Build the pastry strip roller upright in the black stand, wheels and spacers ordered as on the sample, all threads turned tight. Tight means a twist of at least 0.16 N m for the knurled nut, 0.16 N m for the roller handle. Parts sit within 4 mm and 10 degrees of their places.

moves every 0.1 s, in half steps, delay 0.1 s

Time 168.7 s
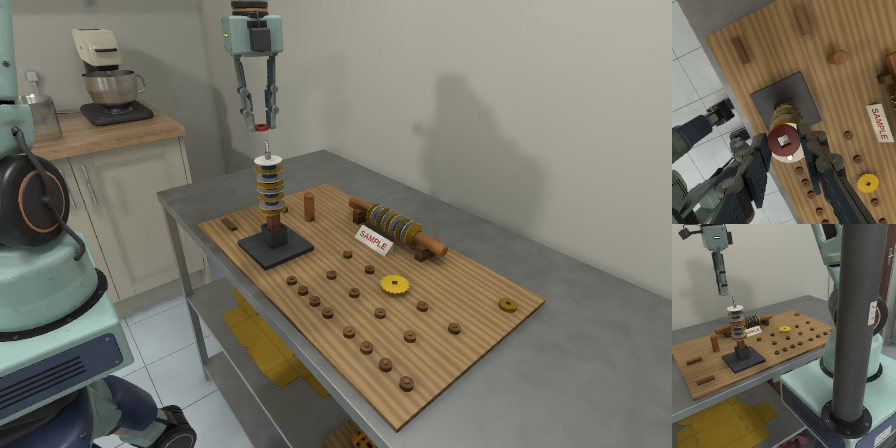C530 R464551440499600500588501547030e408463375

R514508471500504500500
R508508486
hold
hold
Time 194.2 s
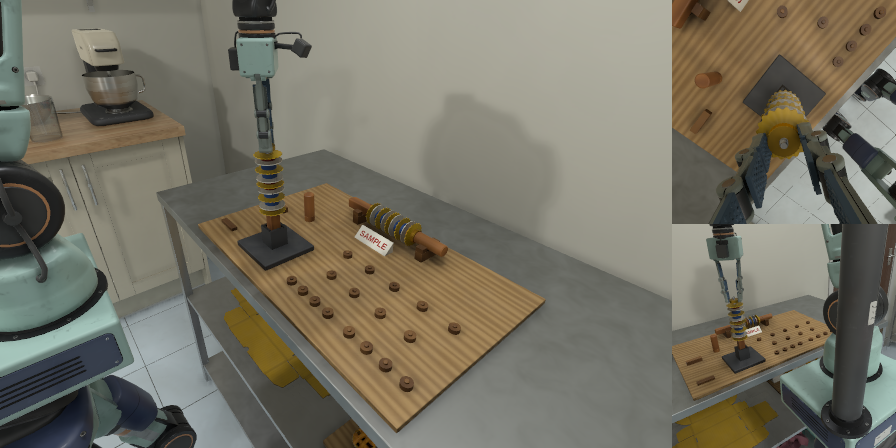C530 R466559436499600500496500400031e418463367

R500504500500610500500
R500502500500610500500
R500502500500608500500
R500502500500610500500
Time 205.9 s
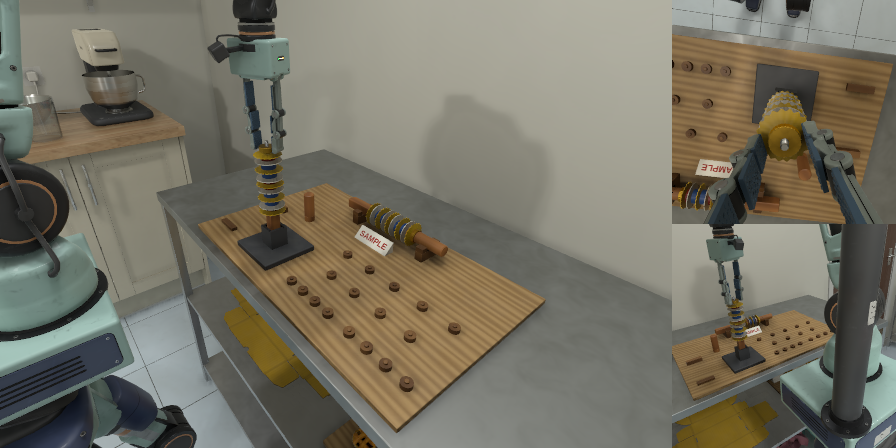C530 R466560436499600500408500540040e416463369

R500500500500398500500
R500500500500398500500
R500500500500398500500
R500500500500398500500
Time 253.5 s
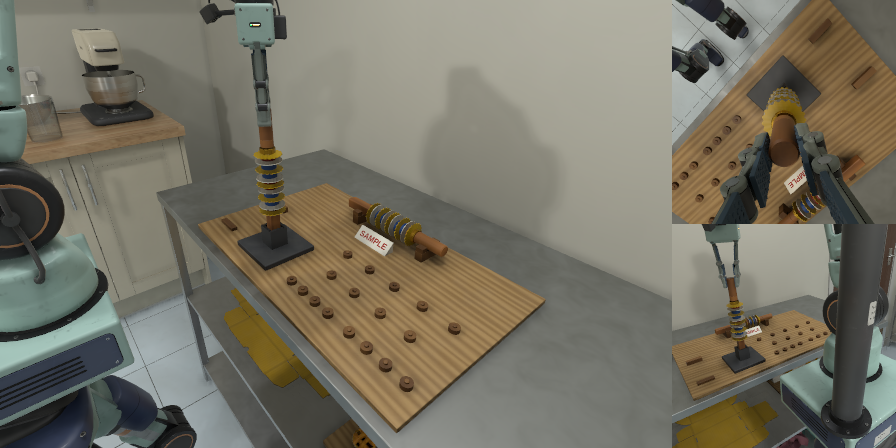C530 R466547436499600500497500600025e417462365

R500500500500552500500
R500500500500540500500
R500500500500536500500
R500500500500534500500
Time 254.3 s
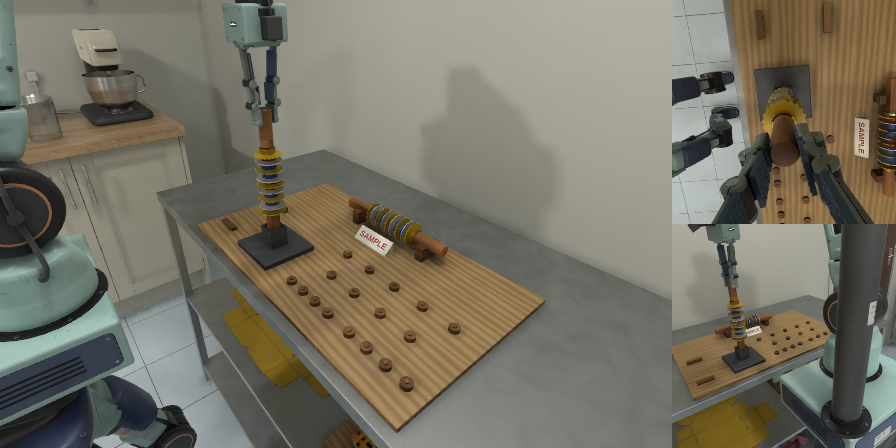C530 R466547436499600500579501562025e416462366

R500498500500602500500
R500498500500562500500
R500498500500524500500
hold
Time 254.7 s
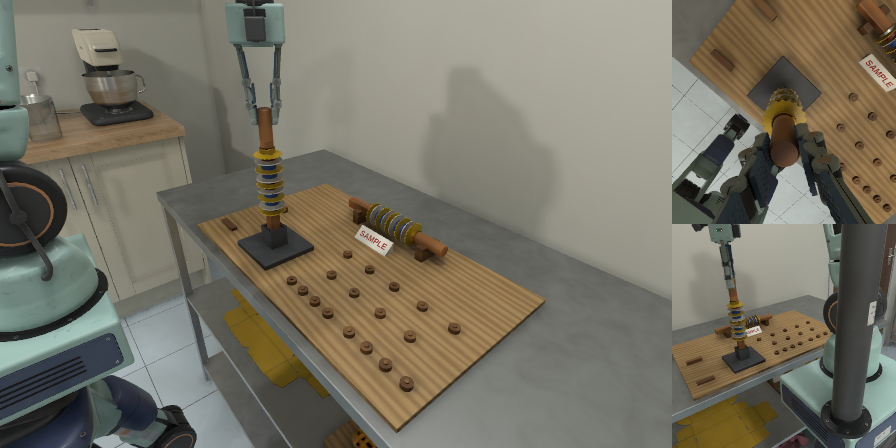C530 R466547436499600500600501509025e416462366

hold
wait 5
R498496499500500500510
hold
hold
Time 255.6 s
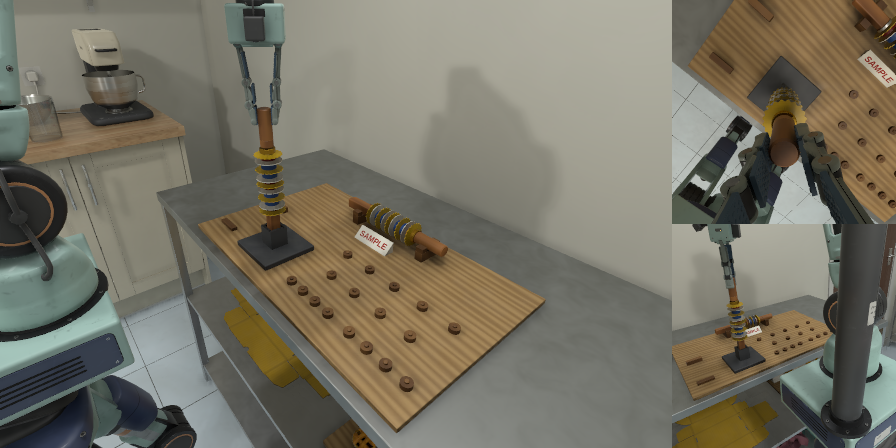C530 R466546436499600500600501507030e416462366

hold
R502502501500476500500
R500502500500434500500
R500500500500406500500
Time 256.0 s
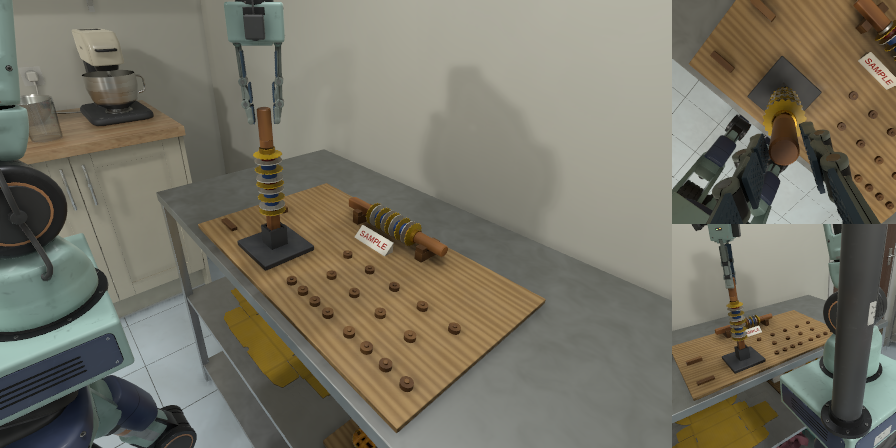C530 R466546436499600500598501521035e416462366

R500500500500398500500
R500500500500396500500
R500500500500396500500
R500500500500398500500
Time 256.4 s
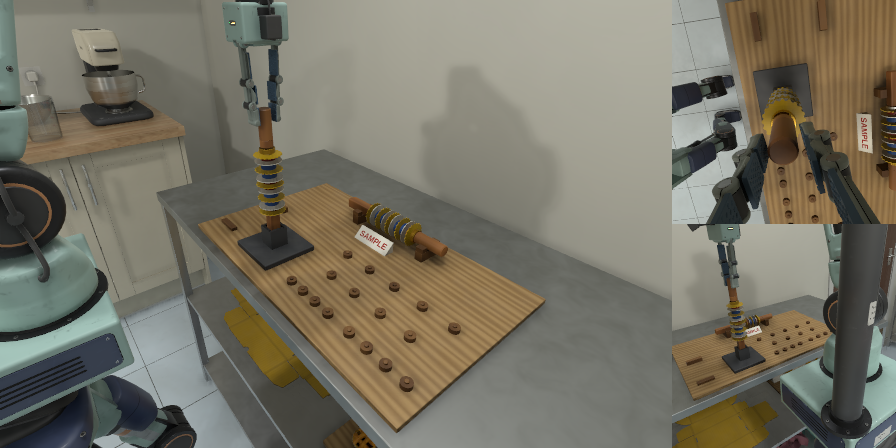C530 R466546436499600500555501584035e416462365

R500500500500398500500
R500500500500396500500
R501500498500396500500
R500500500500396500500
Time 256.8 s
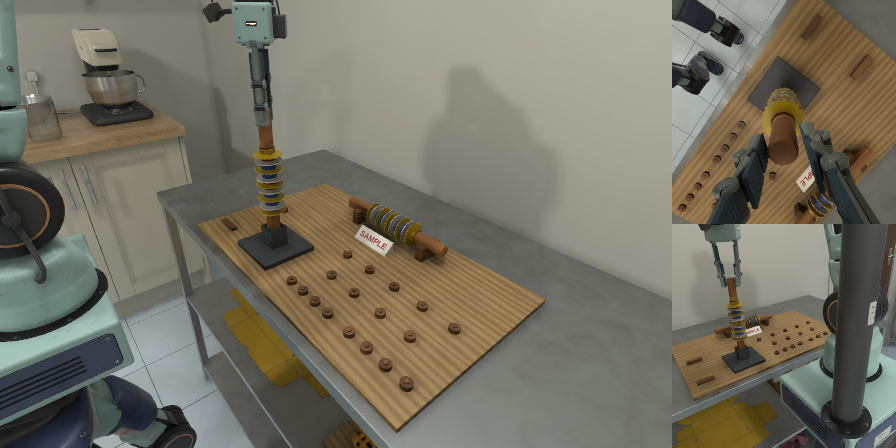C530 R466546436499600500490500600035e417462365

R500500500500396500500
R500500500500398500500
R500500500500396500500
R500500500500396500500
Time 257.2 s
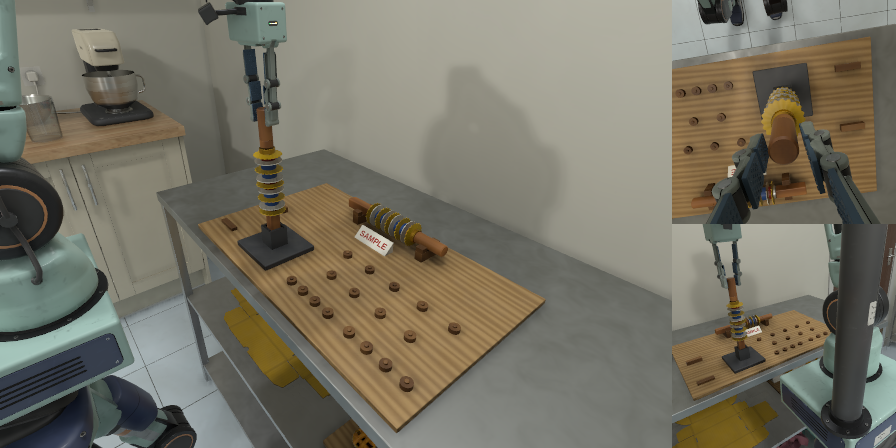C530 R466546436499600500423499564035e417462365

R500500500500398500500
R500500500500412500500
R500500500500438500500
R500500500500458500500
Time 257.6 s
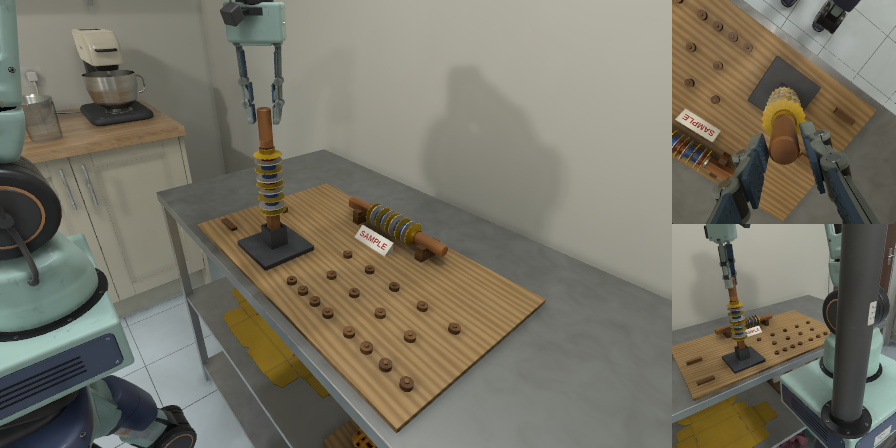C530 R466546436499600500400499495035e418462364

R500500500500466500500
R500500500500468500500
R500500500500468500500
R500500500500450500500
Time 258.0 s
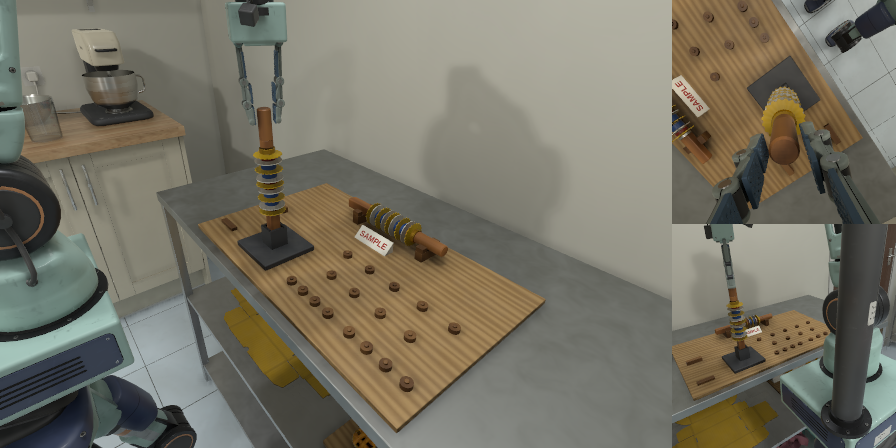C530 R466546436499600500407499464035e418462364

R500500500500422500500
R500500500500406500500
R500500500500398500500
R500500500500394500500
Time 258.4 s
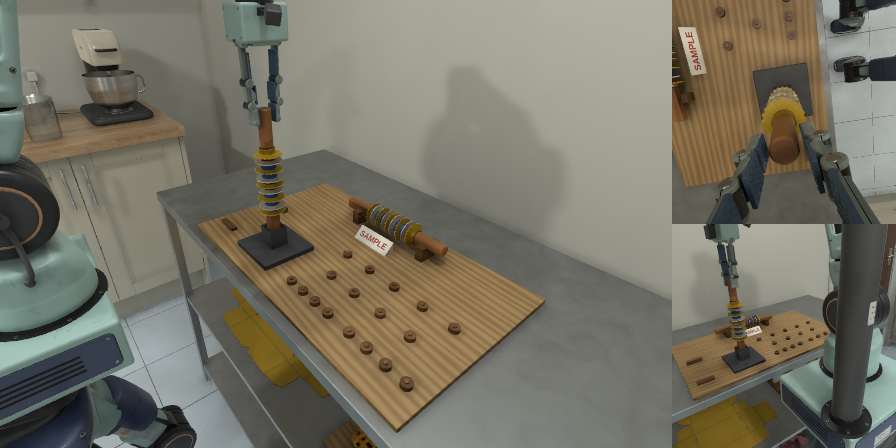C530 R466546436499600500444499417035e418462364

R500500500500396500500
R500500500500398500500e509500493
R500500500502396501500
R503500499502420501500
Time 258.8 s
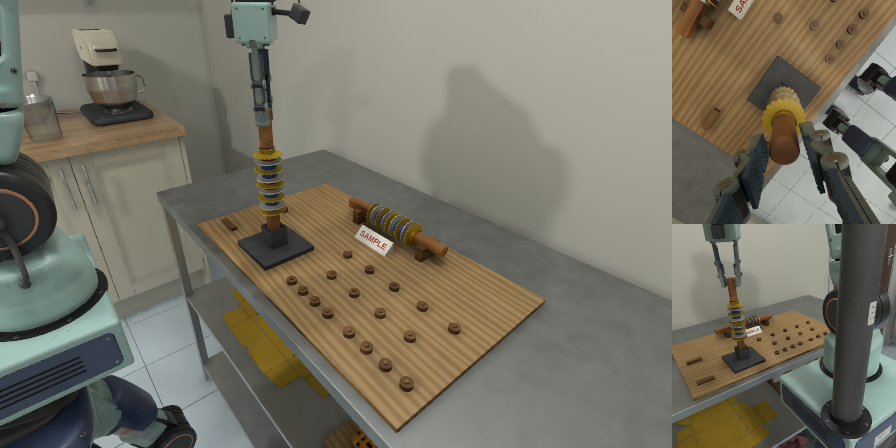C530 R466546436499600499509500400035e419462363

R500500500500462500500
hold
hold
R500500500500500500485
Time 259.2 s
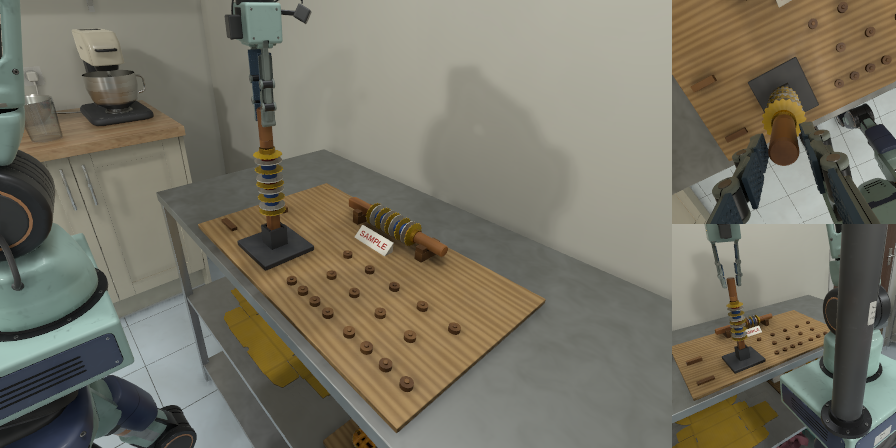C530 R466546436499600500544500410035e420462363

hold
hold
hold
hold
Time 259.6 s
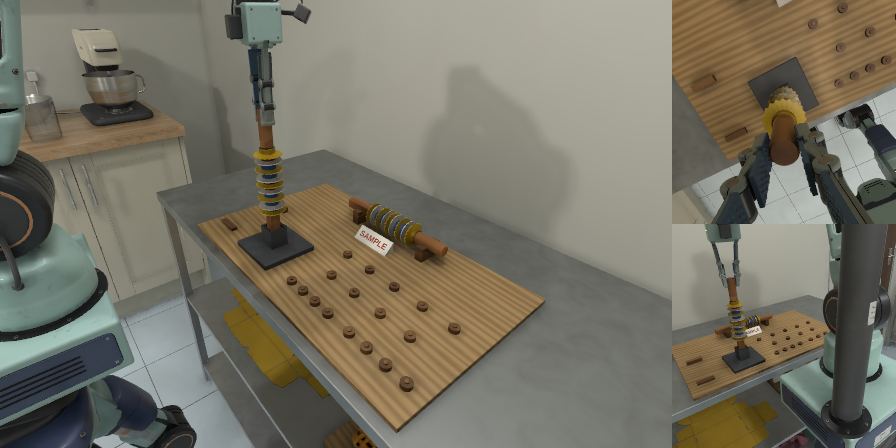C530 R466546436499600500545500410026e420462363

R500500500500500500493
R500500500500508500504
R500500500500524500500
R500502500500550500500
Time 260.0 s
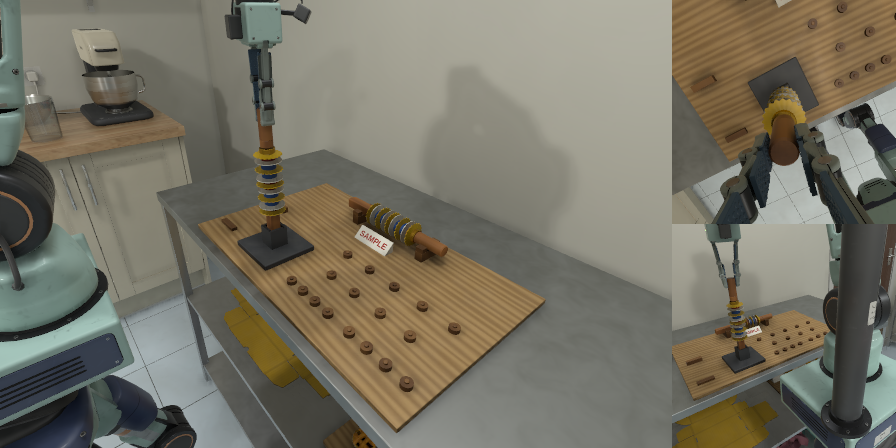C530 R466546436499600500543500410025e420462363

R500502500500582500500
R500502500500602500500
R500502500500608500500
R500502500500610500500
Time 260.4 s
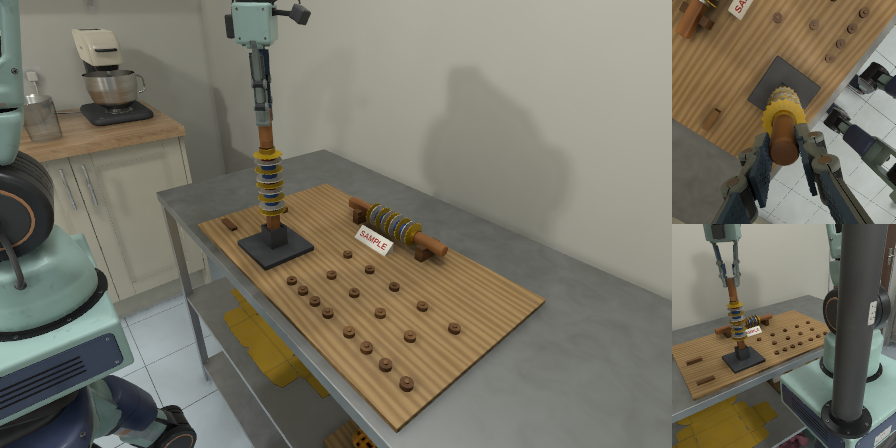C530 R466546436499600500478500403025e419462363

R500502500500608500500
R500500500500610500500
R499500502500608500500
R499500502500612500500
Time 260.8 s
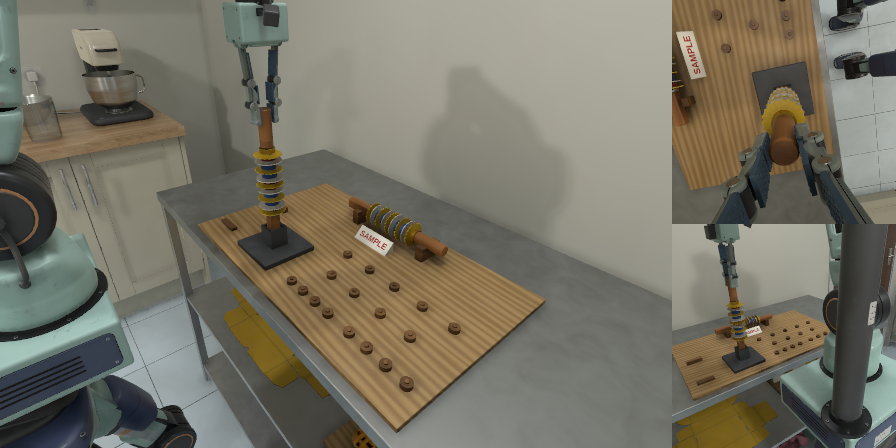C530 R466547436499600500413499450025e418462364

R500500500500610500500
R500500500500592500500
R500500500500564500500
R500500500500542500500
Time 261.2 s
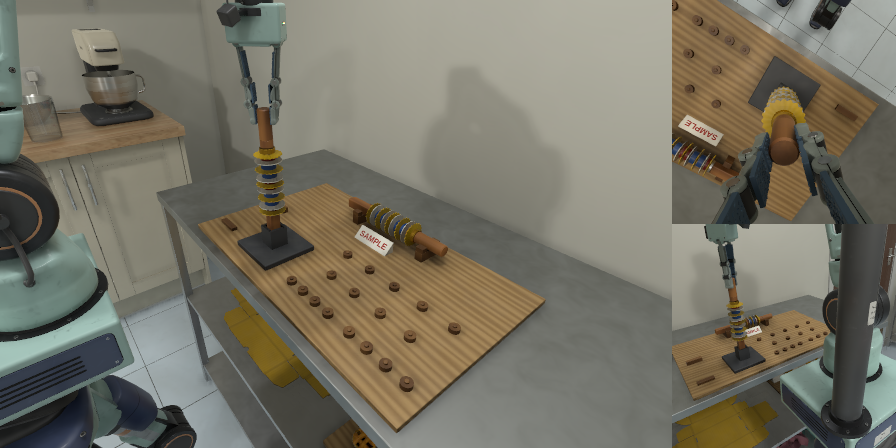C530 R466547436499600500401499516025e418462364

R502500501500538500500
R500500500500536500500
R500500500500534500500
R500500500500552500500
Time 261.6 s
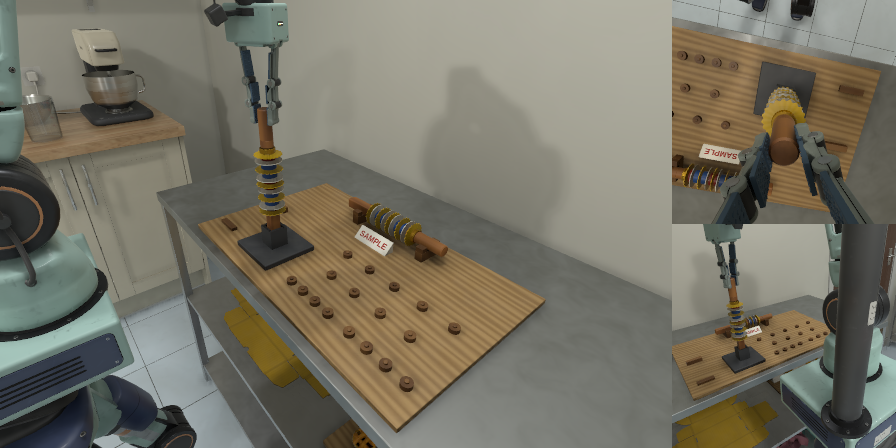C530 R466547436499600500410499545025e418462364

R500500500500582500500
R500500500500602500500
R500500500500610500500
R500500500499610502500
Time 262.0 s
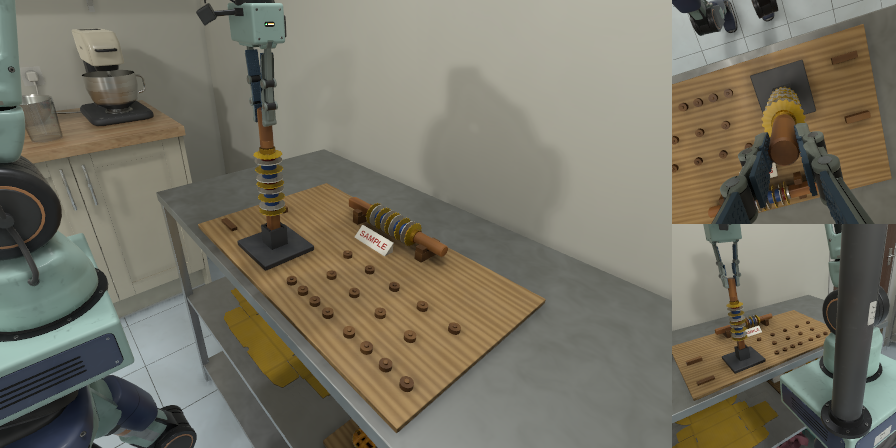C530 R466547436499600500449500586025e417462364

R500500500499610502500
R500500500500594500500
R500500500500566500500
R500500500500544500500
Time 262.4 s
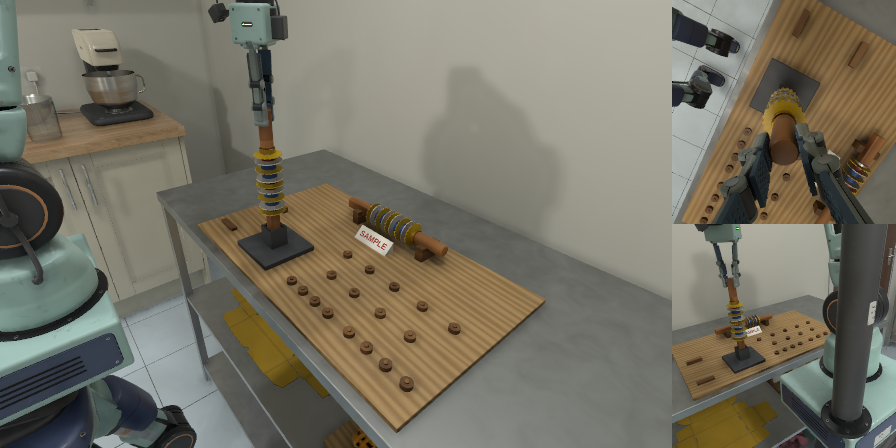C530 R466547436499600500529501596025e417462365

R500500500500536500500
R500500500500536500500
R500500500500536500500
R500500500500552500500
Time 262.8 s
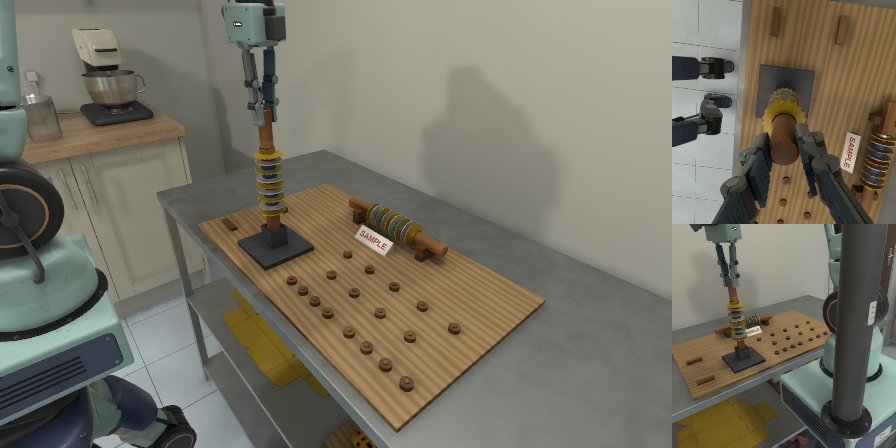C530 R466547436499600500555501583025e417462365

R500500500500582500500
R500500500500602500500
R500500500500608500500
R500500500500584500500
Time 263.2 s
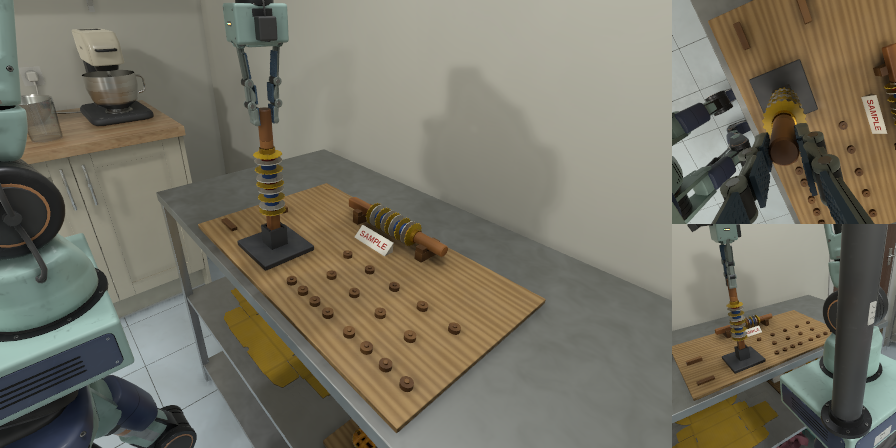C530 R466547436499600500594501534025e416462365

R500500500500540500500
R500500500499510502500
hold
hold
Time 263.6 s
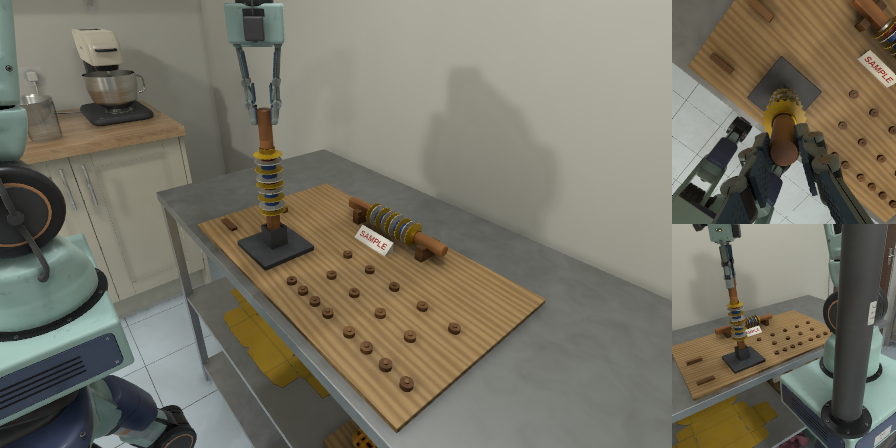C530 R466547436499600500600501507025e416462365

R500500500500500500500
R500500500500500500510
hold
hold
hold
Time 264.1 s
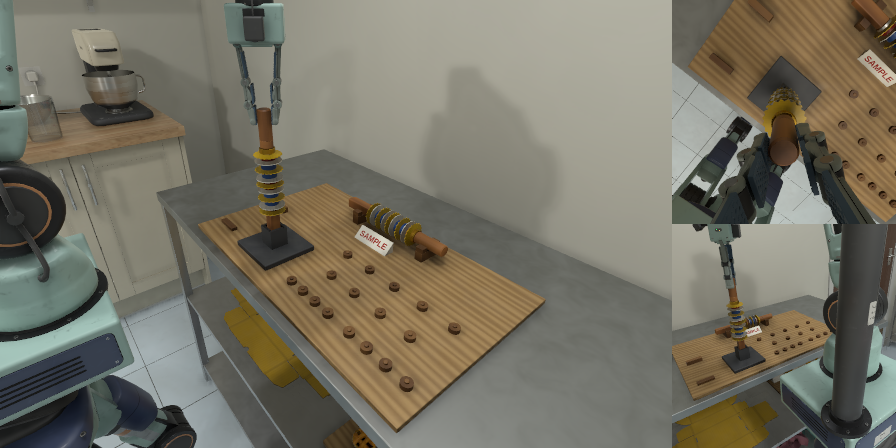C530 R466547436499600500600501507032e416462365

R500500500500492500500
R500500500500454500500
R500500500500414500500
R500500500500398500500
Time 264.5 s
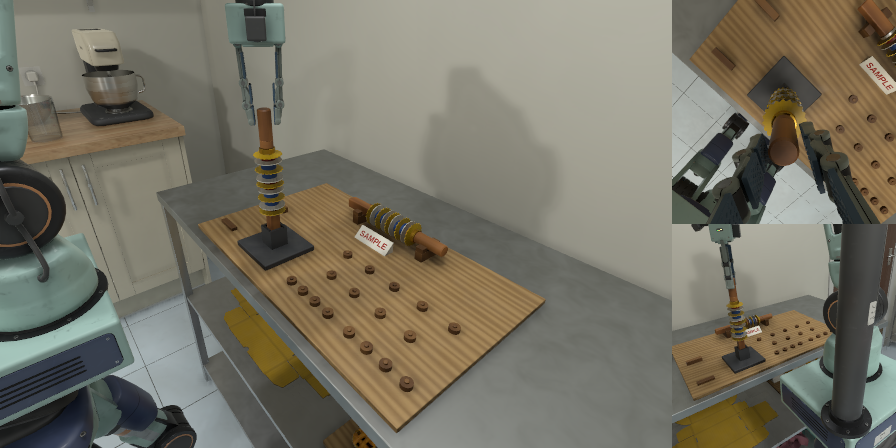C530 R466547436499600500595501530035e416462365

R500500500500392500500
R500500500500390500500
R501500498500392500500
R500500500500390500500
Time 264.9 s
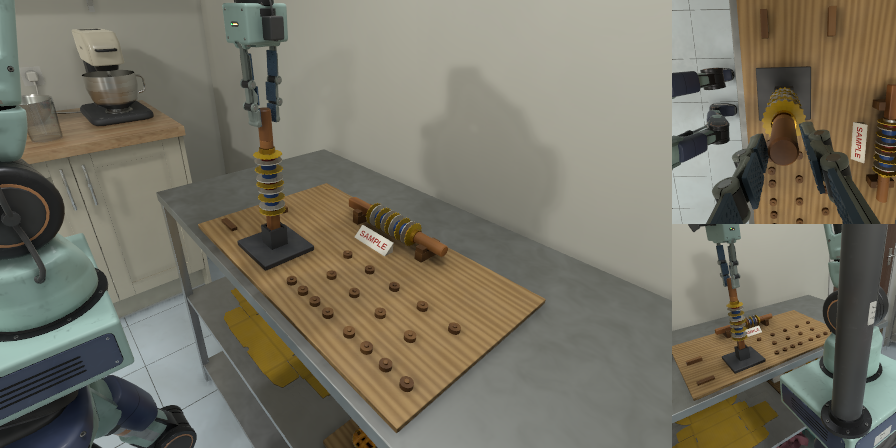C530 R466547436499600500553501585035e417462365

R500500500500390500500
R500500500500392500500
R500500500500392500500
R500500500500390500500
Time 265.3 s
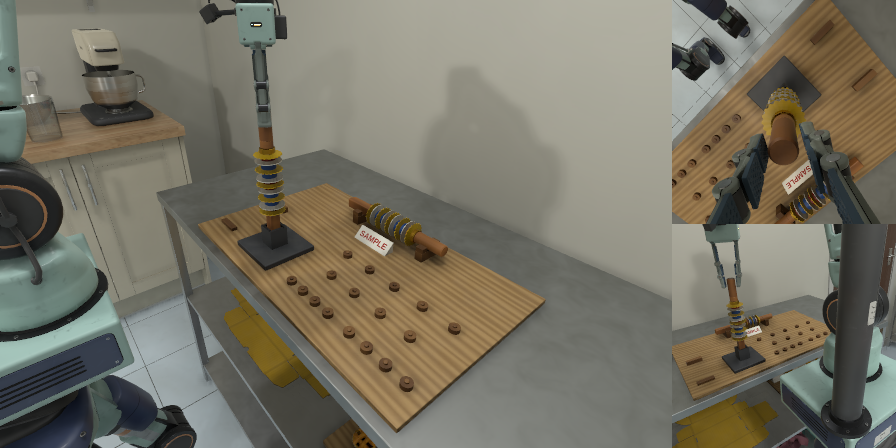C530 R466547436499600500465500594035e417462365

R500500500500390500500
R500500500502392501500
R500500500502392501500
R500500500500392500500
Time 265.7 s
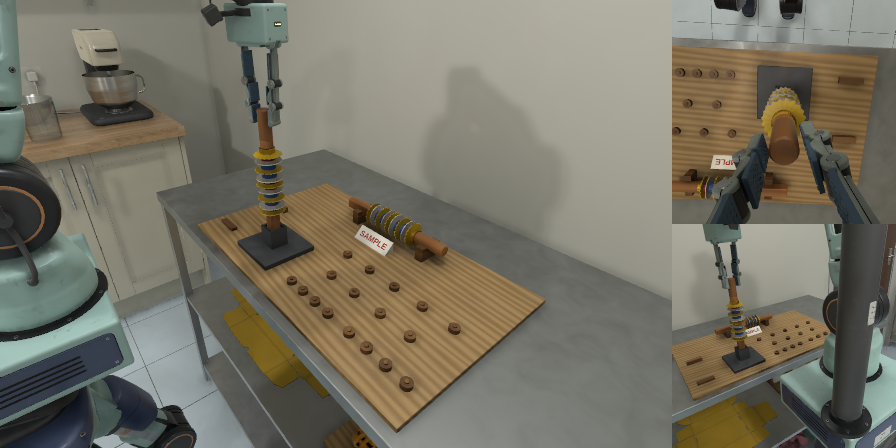C530 R466547436499600500412499547035e418462364

R500500500500392500500
R500500500500390500500
R500500500500390500500
R500500500500392500500
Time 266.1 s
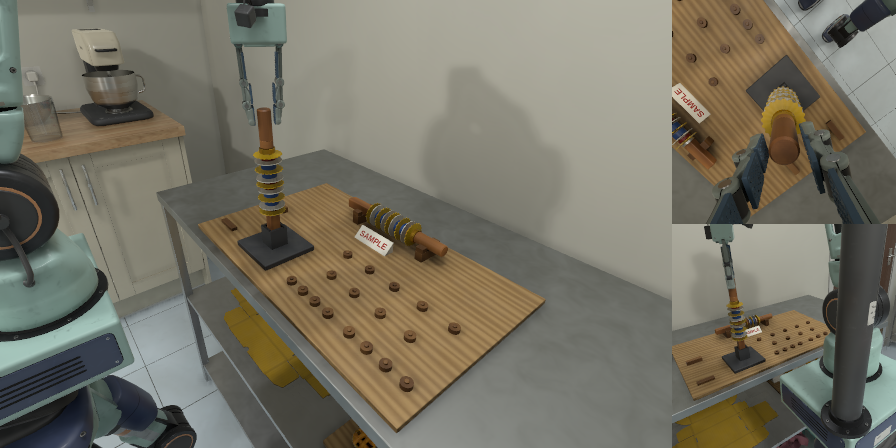C530 R466547436499600500406499467035e418462364

R500500500500390500500
R500500500501392498500
R500500500501392498500
R500498500500392500500
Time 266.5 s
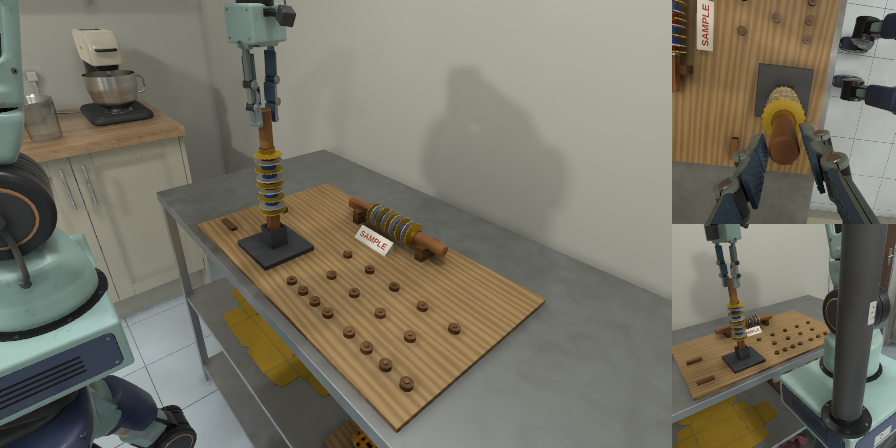C530 R466547436499600500460499408035e419462364

R500500500500392500500
R500500500500392500500
R500500500500400500500
R500500500500436500500
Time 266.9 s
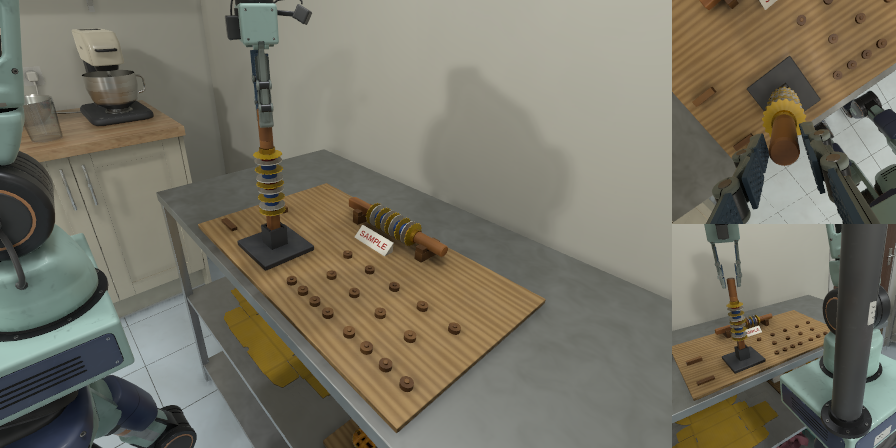C530 R466547436499600500548500412035e420462363

hold
R500500500500496500500
R500500500500500500464
hold
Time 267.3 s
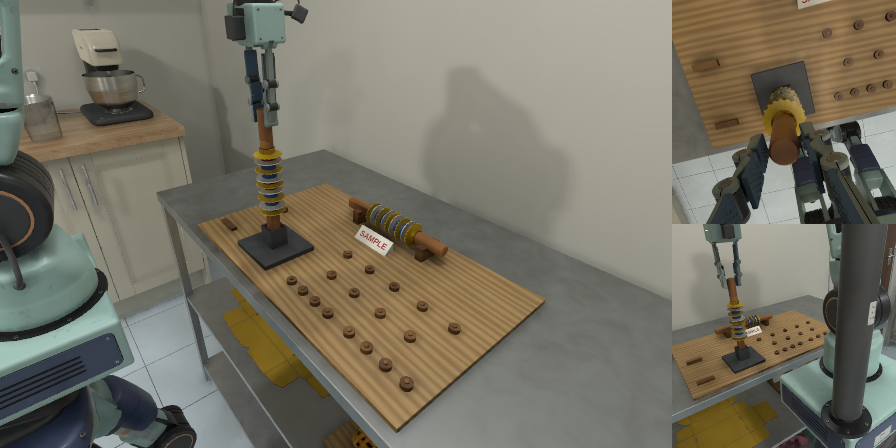C530 R466547436499600500564500423035e420462363

hold
hold
hold
hold
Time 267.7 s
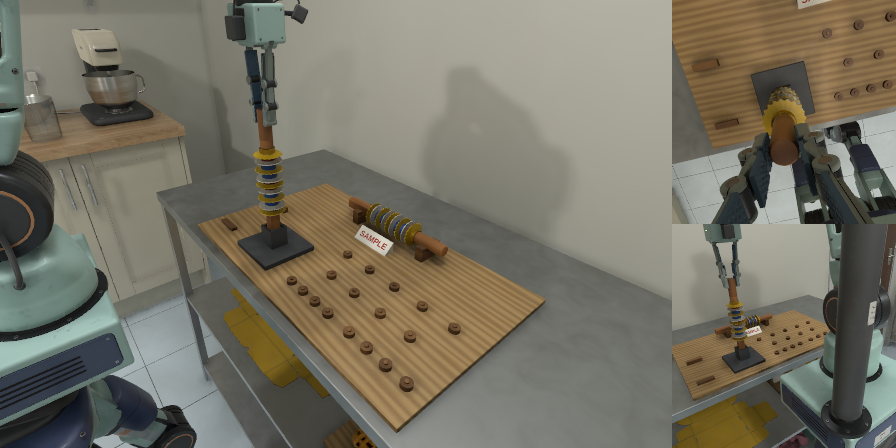C530 R466547436499600500564500423026e420462363

R500500500500502500500
R500500500500516500500
R500502500500534500500
R500502500500564500500
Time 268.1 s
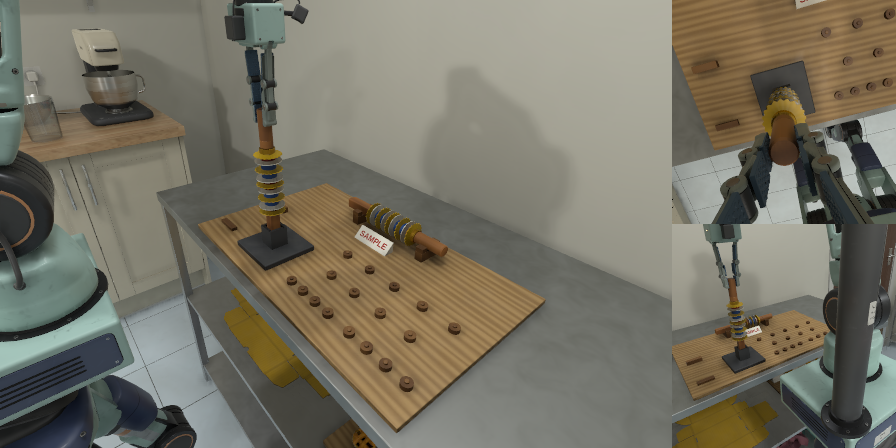C530 R466547436499600500557500418025e420462363

R500502500500590500500
R500502500500604500500
R500502500500608500500
R500500500500606500500
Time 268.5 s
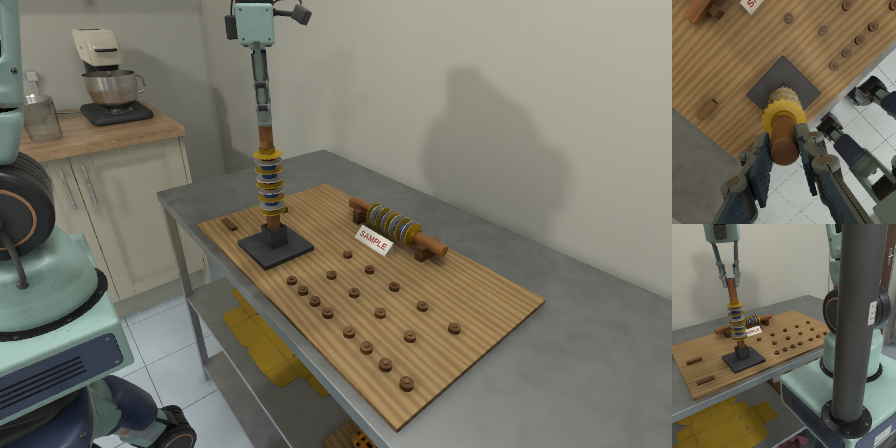C530 R466547436499600500503500400025e419462364

R500500500500604500500
R500500500500604500500
R500500500500606500500
R500500500500608500500
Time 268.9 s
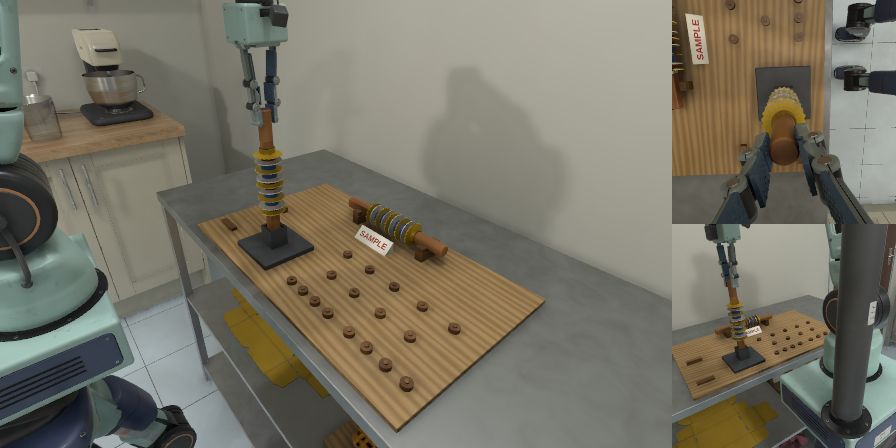C530 R466547436499600500430499428025e419462364

R500500500500608500500
R500500500500608500500
R500500500500606500500
R500500500500606500500
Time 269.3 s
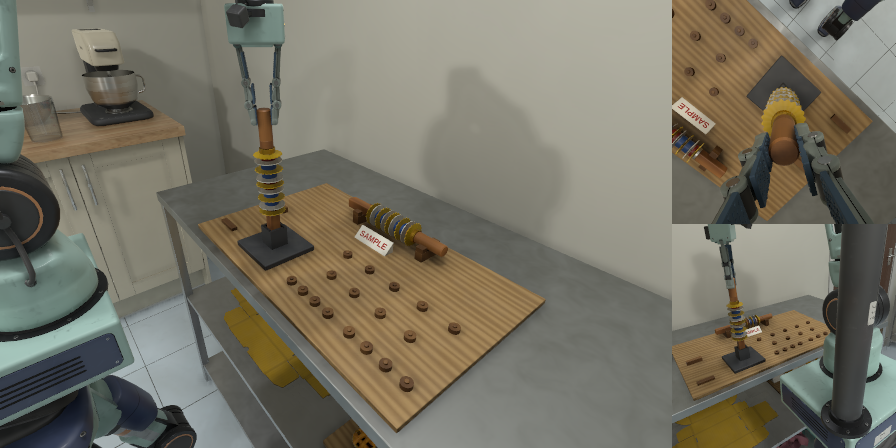C530 R466547436499600500400499500025e418462364

R500500500500606500500
R500500500500606500500
R502500501500606500500
R502500501500606500500
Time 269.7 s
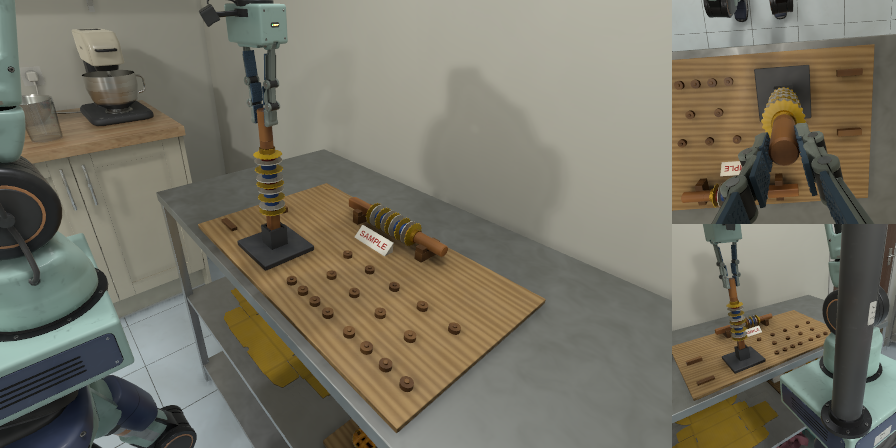C530 R466547436499600500438499579025e417462365

R500500500500606500500
R500500500500604500500
R500500500500606500500
R500500500500606500500
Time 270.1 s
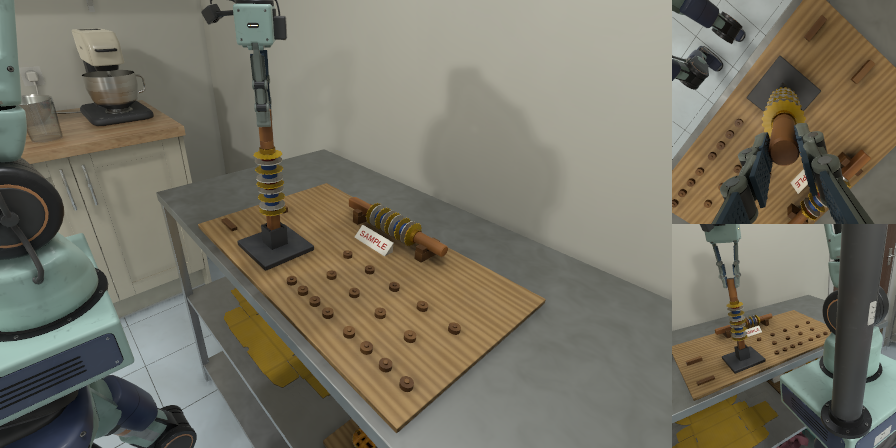C530 R466547436499600500514500599025e417462365

R500500500500602500500
R500500500499590502500
R500500500499570502500
R500500500500554500500
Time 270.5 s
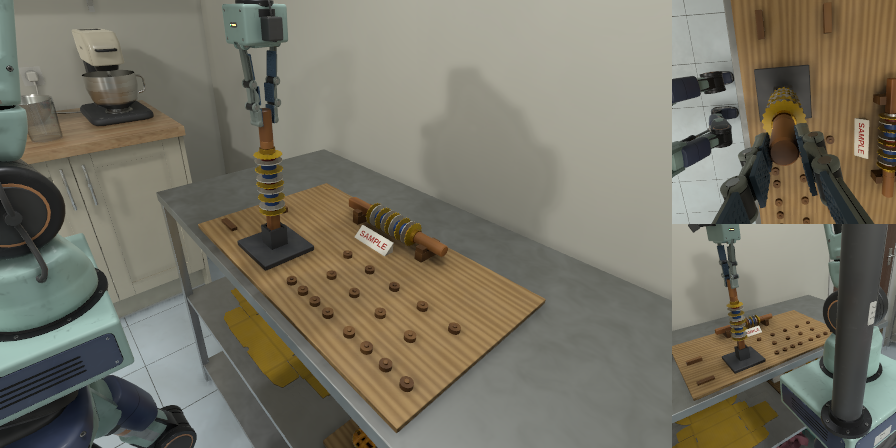C530 R466547436499600500571501570025e416462365

R500500500500542500500
R500500500499532502500
R500500500499526502500
R500500500500518500500
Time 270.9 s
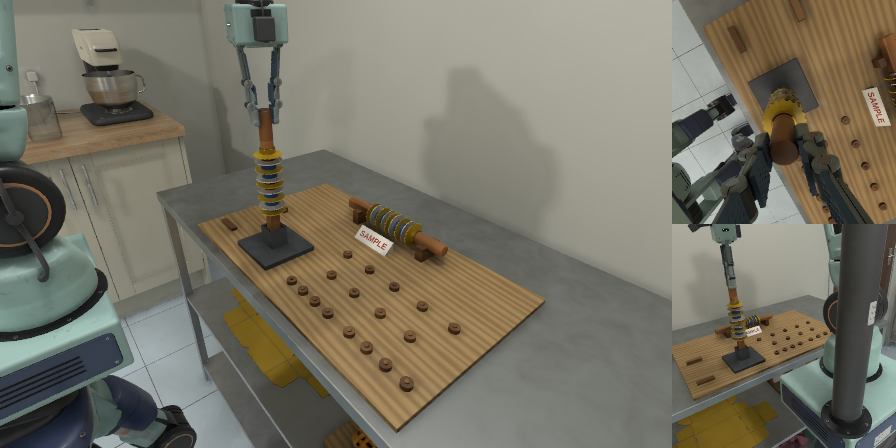C530 R466547436499600500591501541025e416462366

R500498500500512500500
R500498500500510500500
R500500500500500500500
hold
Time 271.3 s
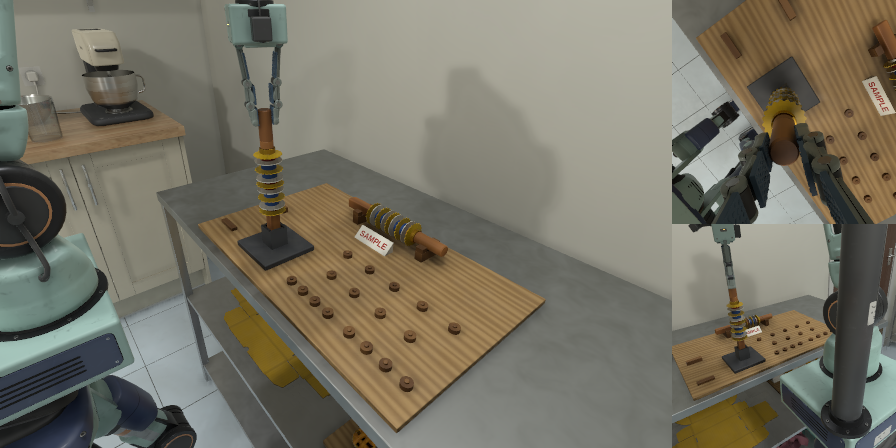C530 R466547436499600500594501534025e416462365

hold
hold
hold
R500500500500500500515
hold
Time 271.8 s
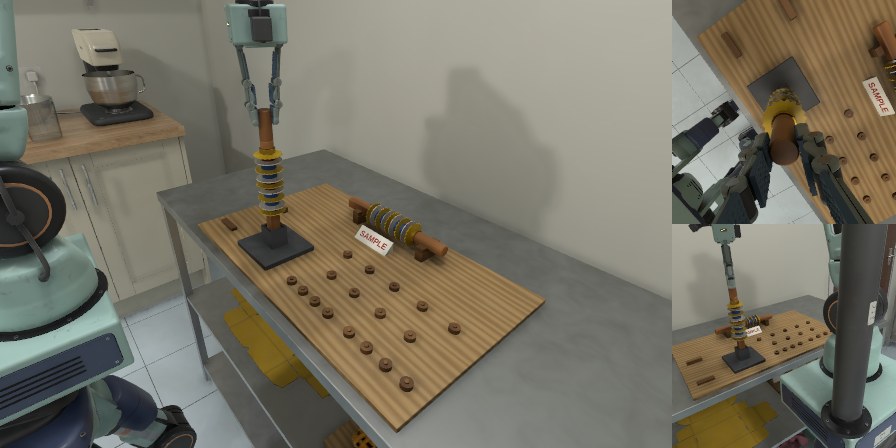C530 R466547436499600500593501536025e416462366

hold
hold
hold
R500492500
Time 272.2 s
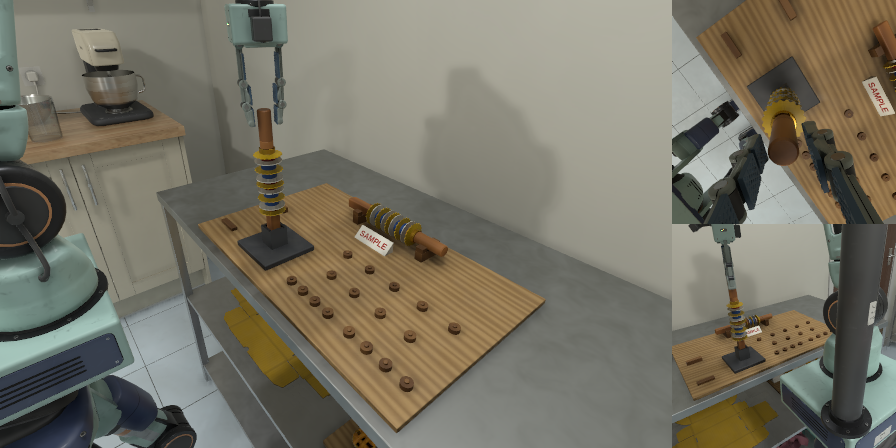C530 R466547436499600500593501536040e416462366

R500482500
R499462502
R499444504500500500540
R493442517500500500540
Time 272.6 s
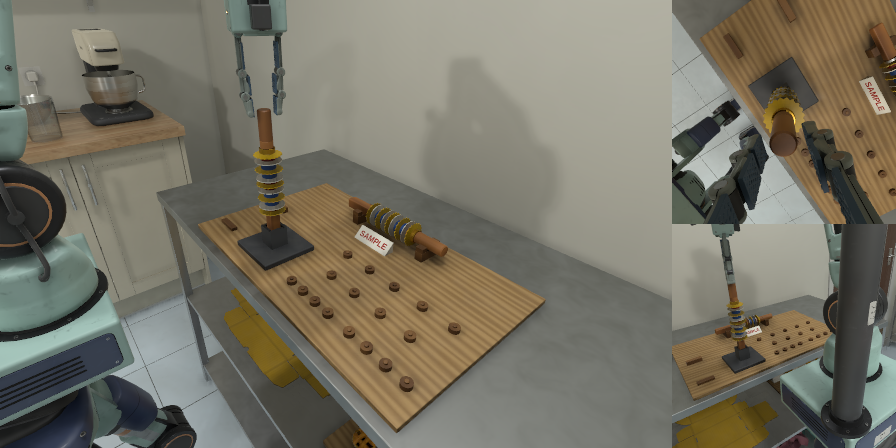C530 R466541436499600500593501536040e416462365

R487450533500500500540
R477468558500500500540
R472482575500500500530
R468490586
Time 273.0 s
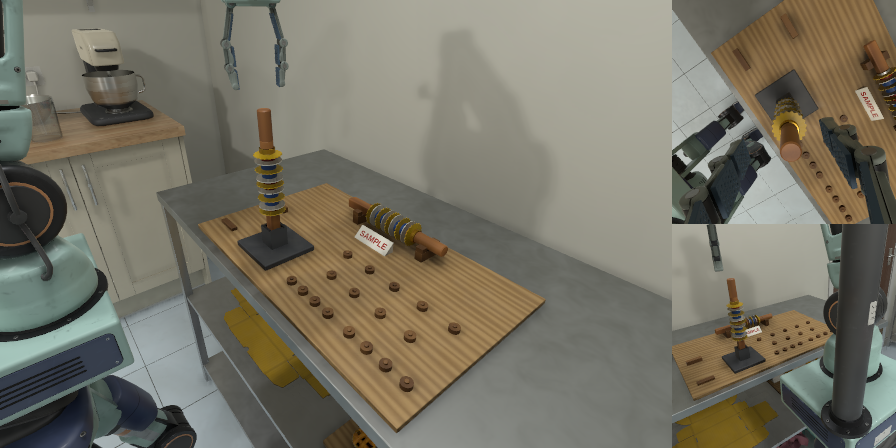C530 R462531448499600500593501536088e418464372

R464492591
R467494584
R470492576
R478494556
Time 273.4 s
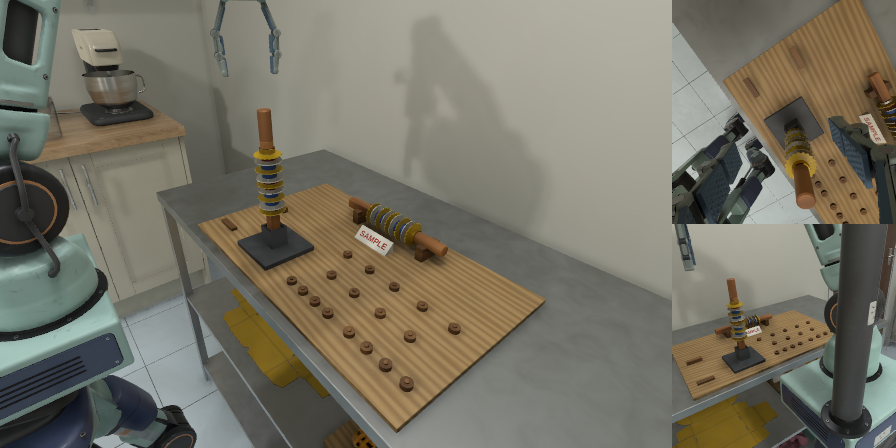C530 R454529466499600499593501536090e422469386

R486498535
R493498517
hold
hold
